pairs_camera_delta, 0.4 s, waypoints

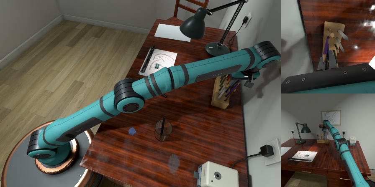R 481 -52 781, 3 43 90, -100 -3 5, 6. Camera 726, 0 -59 -81

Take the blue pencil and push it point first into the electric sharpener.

position x=-9 y=-21 z=-31 rotation rx=+0.8 ry=+3.5 rz=-2.6 grip=-6
